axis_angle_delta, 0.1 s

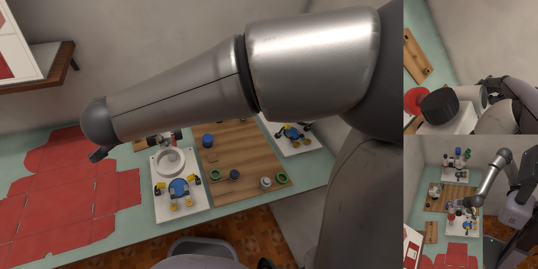R 385 130 246, 18 -35 -92, 94 35 5, 81, tips 13 -7 104, 18 95 100, 3 93 104, -10 88 103. Base. Camera 124 6 589, 59 5 -81, 8 -100 0

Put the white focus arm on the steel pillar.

position: -0.1 0.0 -0.1; rotation: 0.16 0.97 -0.20 0.2; gripper: 7.4; thumb: -0.5 2.3 0.1; index: -0.7 -1.4 0.3; middle: 0.4 -2.5 0.2; ring: 0.2 -0.5 0.1
base: 0.0 0.0 0.0
